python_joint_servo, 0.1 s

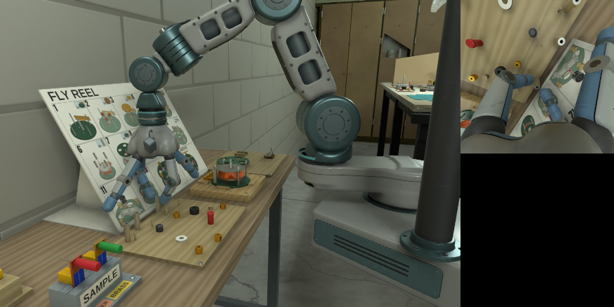R joints -40 -11 18 109 0 53 36, 422 386 41, 0 0 -100, 97 24 0, 22, tips 0 -20 158, 124 0 139, 0 21 157, -124 0 138. Torso joints 583. Base. Camera -233 713 317, 75 -62 -25, -64 -77 -1
arm.servo_j([-0.690, -0.185, 0.310, 1.904, -0.001, 0.929, 0.630])
arm.gripper.move(0.022)
arm.move_thumb(0.000, -0.020, 0.158)
arm.move_index(0.124, 0.000, 0.139)
arm.move_middle(0.000, 0.021, 0.157)
arm.move_ring(-0.124, 0.000, 0.138)
torso.move(0.583)
base.move(0.000, 0.000, 0.000)

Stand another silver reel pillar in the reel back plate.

arm.servo_j([-0.690, -0.186, 0.315, 1.909, -0.001, 0.917, 0.631])
arm.move_thumb(0.000, -0.021, 0.158)
arm.move_index(0.123, 0.000, 0.139)
base.move(0.000, 0.000, 0.001)
